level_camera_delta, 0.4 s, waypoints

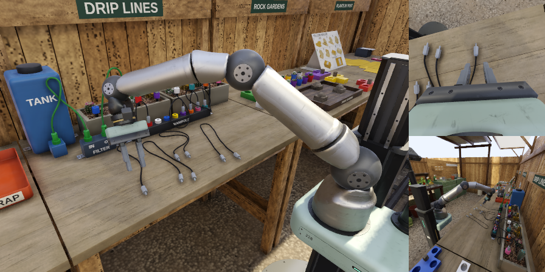R -190 433 609, 24 88 -40, -85 0 -52, 29. Camera 495, 1 48 88, 100 -2 0

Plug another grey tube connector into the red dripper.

R524535464480509489500
